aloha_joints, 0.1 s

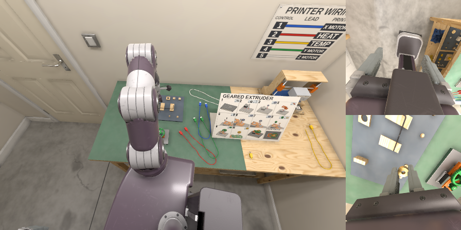R joints 76 32 39 84 0 24 -116, 155 -576 961, 0 -2 -100, -65 76 -2, 24. L joints -7 0 50 94 0 35 7, 387 145 1072, 0 0 -100, 0 -100 0, 94. Torso joints 840. Base. Head -79 58. Camera -46 -70 1701, 10 -52 -85, -98 -18 0
[-0.129, 0.004, 0.878, 1.645, 0.000, 0.617, 0.129, 1.00, 1.330, 0.565, 0.679, 1.460, -0.005, 0.416, -2.028, 0.25, 0.840, 0.000, 0.000, 0.000, -1.386, 1.015]

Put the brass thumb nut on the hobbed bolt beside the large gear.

[-0.129, 0.002, 0.878, 1.645, 0.002, 0.616, 0.127, 1.00, 1.340, 0.362, 0.744, 1.673, -0.018, 0.359, -2.366, 0.00, 0.840, 0.000, 0.000, 0.000, -1.386, 1.015]
